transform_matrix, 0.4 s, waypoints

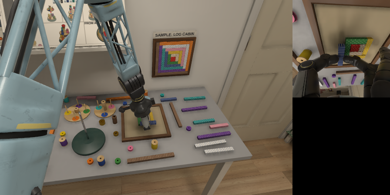R 661 -30 46, 17 -21 -96, 93 36 8, 10, tips 0 -19 158, 30 115 165, 0 15 160, -30 114 165. Camera 92 -165 679, 75 19 -63, 25 -97 1
matrix: -0.328 0.930 0.166 0.661 0.910 0.358 -0.211 -0.030 -0.255 0.082 -0.963 0.046; gripper: 0.010; thumb: 0.000 -0.019 0.158; index: 0.030 0.115 0.165; middle: 0.000 0.015 0.160; ring: -0.030 0.114 0.165

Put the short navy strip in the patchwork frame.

matrix: -0.354 0.917 0.186 0.660 0.896 0.389 -0.214 -0.025 -0.268 0.091 -0.959 0.043; gripper: 0.007; thumb: 0.000 -0.017 0.157; index: 0.030 0.115 0.164; middle: 0.000 0.013 0.159; ring: -0.030 0.114 0.166
